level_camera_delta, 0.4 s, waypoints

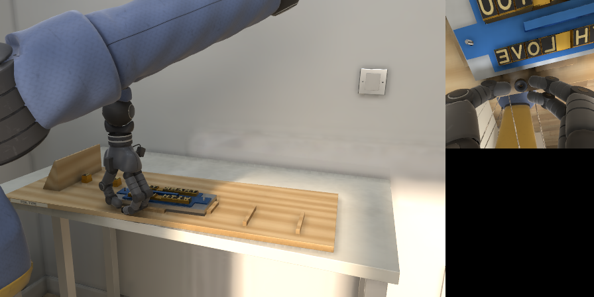R -257 425 966, 1 100 0, 84 -1 -55, 28, tips 0 -26 158, 15 25 161, -15 24 160. Base. Camera 447, 0 26 97, 100 -1 0

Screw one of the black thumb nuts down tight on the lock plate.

R500502500500500500492t500505500i500495499m500495500 B500500500
